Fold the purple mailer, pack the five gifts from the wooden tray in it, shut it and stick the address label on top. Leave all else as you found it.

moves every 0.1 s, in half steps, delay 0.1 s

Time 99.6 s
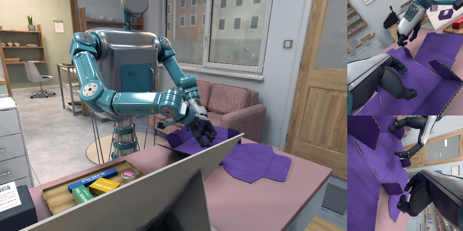C518 R534586430550583474558490581006t518532607i518562608m507543574e431547444 L524592469481597485433499575059t515490624i522416625m505416625e518566566

R515508512482486476500 L520548488
R518510514481486473500 L508540497
R522514511485488479500 L500532500
R526520504490494487500 L499524502
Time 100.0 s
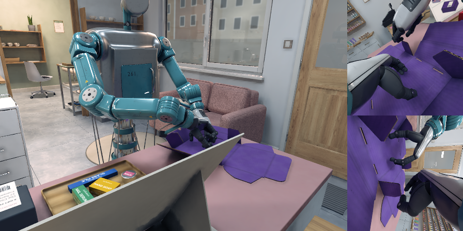C518 R538587433566569471548491587006t518532607i518562608m507543574e430552447 L526601468481597484433500575059t515490624i522416625m505416625e517567566

R527524496 L502520501
R523522490 L501522503
R521520489500500500500 L499526504m499497501
R519520490 L499530504m499496502
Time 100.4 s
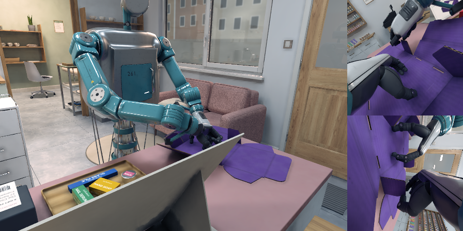C518 R543591432568567470547492588006t518532607i518562608m507543574e435551450 L527602467483597482433502575058t515491624i522416625m505419624e517567567

R513514494 L499532504
R506508496 Lm499495503
L498532506m499494503
Lm498493503
Lm498492503
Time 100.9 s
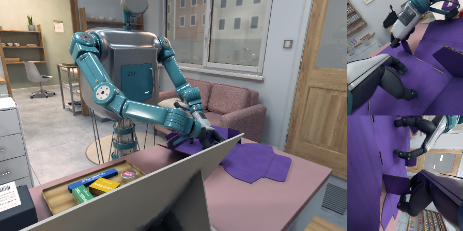C518 R545593431568567470547492588006t518532607i518562608m507543574e440550452 L527602467483597482433502575059t515492624i522416625m504419624e516567566

Lm498491503
R503502497 Lm499490504
R504504495 Lt501498500m499490504
Lm499489504
Lt501498501m499488504
hold
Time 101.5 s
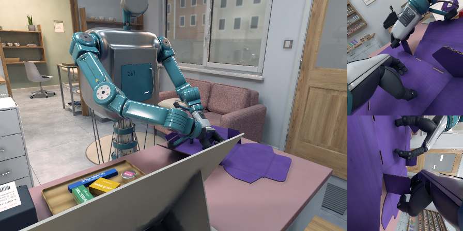C518 R545594431568567470547492588006t518532607i518562608m507543574e441549452 L527602467483597482433503575059t515491624i522416625m504419624e516567567

Lm499487504
Rt500504500i500497500
Rt500505500i501495500 Lm499486503
Lm499485503
Ri501495500
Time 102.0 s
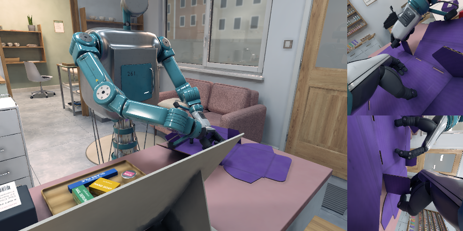C518 R545594431568567470547492588000t518535607i519558608m507543574e441549452 L527602467484597482433503575058t515490625i522416625m504419625e516567567

Ri500495500 Lm499484503
Rt500501500i500495500 Lt501499499m499483503
Rt500502500i500496500
Rt500498500i500499500 Lt502499499m499482503
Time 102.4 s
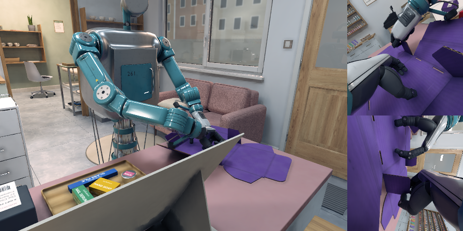C518 R545594431568567470547492588000t518537607i519553608m507543574e441549452 L527602467484597482433503575058t515490625i522416625m504418625e516567567

Rt500503497i501496497m500500499
Rt501509494i502492494m500500497 Lt501500500m499481503
Rt501512492i502489492 Lt500501500
Rt502511494i502491494m500500497 Lm499480503
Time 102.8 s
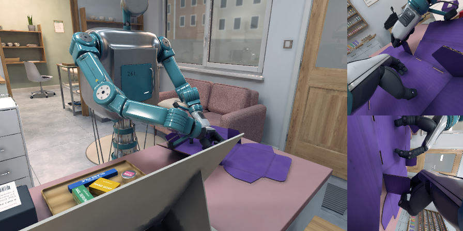C518 R545594431568567470547492588000t518538606i520551607m507543573e441549452 L527602467485597481433504574057t516489624i522416625m504418625e516568567

Rt501512494i501489494m500500497 Lt499501501m499479503
Ri502489494m500500497
Rm500500497 Lt499502501m499478503
Ri502489493m500500497 Lm499478502
Lt498503500
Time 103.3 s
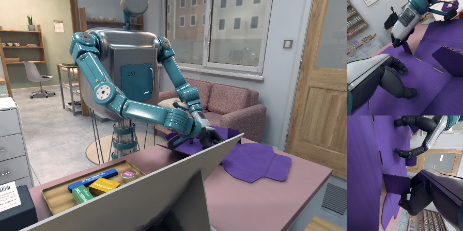C518 R545594431568567470547492588000t518538606i519551608m507543568e441549452 L526602467484597481433504574057t516489625i522416625m504418625e516568567

R503504497t502512493m500500497 Lt498504500m499478502
Lm499478502
R503504497 Lm499478502
Rm500501498 Lt498505499
Lm499477501
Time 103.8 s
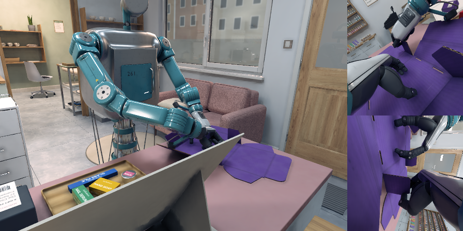C518 R545594431568567470547492588000t518538606i519551608m507544564e441549452 L526602467484597481433503574058t516489625i522416625m504417625e516568567

hold
R495498502
R480488512502498501500
R468484522
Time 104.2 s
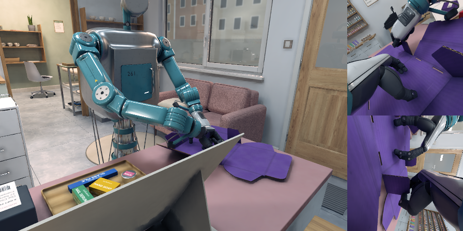C518 R543592432568567470547492588000t518538606i519551608m507544563e437551451 L526602467484597481433504574063t515493624i522416625m504412625e516568567

R461488528 Lm498483502
R459496529 Lt499500500m498484502
R459502529
R458510531 Lt500499501m498485503
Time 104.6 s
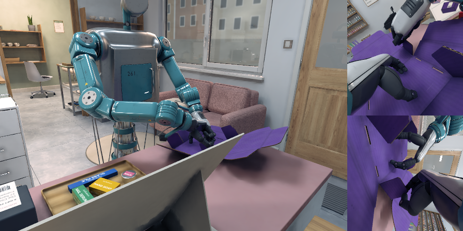C518 R535588437569566470547492588000t516538606i519552609m507544563e425555448 L526602467484597481433504574063t514493624i522416625m504412625e516568567

R458518531e448514495 Lm498486503
R461526528i503488490m500501500 Lt500499501m498487503
R462532526 Lt501494500i499503500m500497501
R464538525 Lt501485499i499509500m500504499
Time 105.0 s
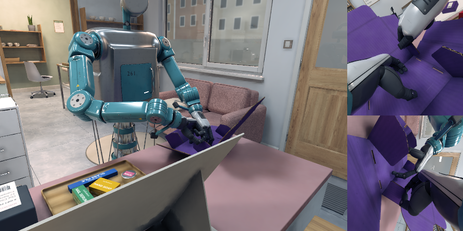C518 R528589442569566470547491588000t516538605i519552609m507545563e418557447 L526602467484597481433504574063t514492625i522416625m504412626e516567567

R467544524 Lt502475497i499515499m500508499
R479538515t504511495 Lt502471495i500514498m500510499
R491524505 Lt501481497i500505499m500511500
R500514500 Lt499501500i500496500m499507501
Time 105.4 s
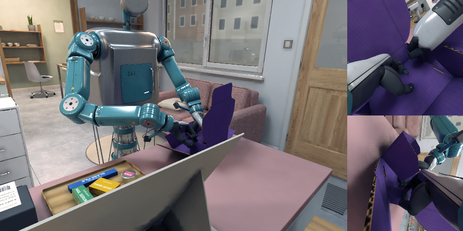C518 R522595447569567471546491588000t517538605i519552608m507545563e410560448 L527602466484597481433504575029t517467621i521432624m505415623e516567567

Lt498522503i500486501m499503502
Lt499522503i500486501m498501503
Lt499520502
Lt499518501m498501503
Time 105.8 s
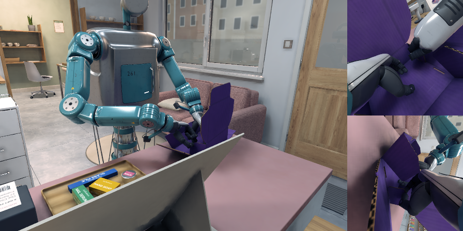C518 R522595447569567471546491588000t517538605i519552608m507545563e410560449 L527602466484597481433504575048t516480624i521418625m505415624e516567567

Lt498517500
Lt498515500
L497520514t498514499i500497500m499499502
L497494518t498513499i500495501m499495503
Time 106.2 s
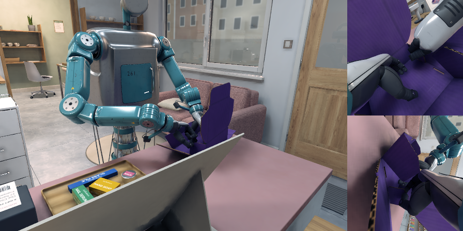C518 R522595447569567471546491588000t517538605i519552608m507545563e410560449 L527602467484597481433504575065t516495624i521416625m504415625e516567567

L502460522507502505500t499503500i500495500m498497502e522490509
L506420524t500495500e533482504
L509408527498500506500t501493501m501500499e530484510
L516422534490494513500t501495500m501500498e524492527
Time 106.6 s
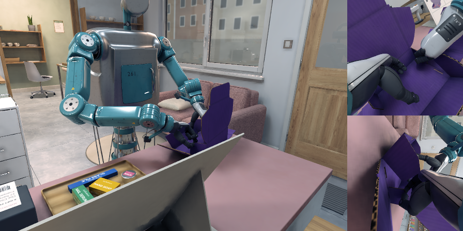C518 R522595447569567471546491588000t517538605i519552608m507545563e410561448 L527590472482597483434501575074t514500624i521411625m503410627e520566568

L525442536482490525500m501500498
L527464536473486535500
L527478534467482539500t500499500
L529484535467482541500
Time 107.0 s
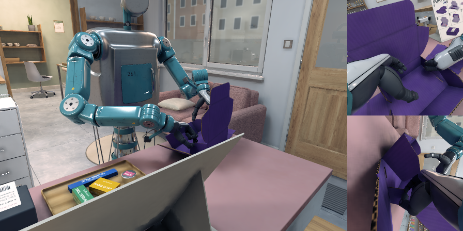C518 R522595447569567471546491588000t517538605i519552608m507545563e410561449 L532578479463585463427498568071t515496624i521410625m504411625e522568580

Rt503510496i503487490 L529488535467482539500
L529490535467482539500
L526492532466482538500
L524494531465482540500
